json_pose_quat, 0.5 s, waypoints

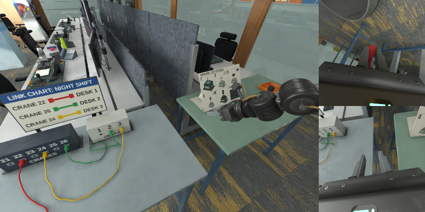R 564 -293 1158, 64 38 -67, 50 -86 0, 33. L 127 363 596, 41 -54 -73, 63 75 -20, 17. Base. Camera 135 -8 1573, 76 -7 -64, -10 -100 0
{"right": {"position": [0.564, -0.293, 1.158], "rotation": [0.107, -0.882, -0.237, -0.392], "gripper": 0.033}, "left": {"position": [0.127, 0.363, 0.596], "rotation": [0.297, 0.286, 0.886, -0.211], "gripper": 0.017}, "base": [0.000, 0.000, 0.000]}

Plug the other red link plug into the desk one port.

{"left": {"position": [0.030, 0.314, 0.714], "rotation": [0.284, 0.223, 0.860, -0.360], "gripper": 0.000}}
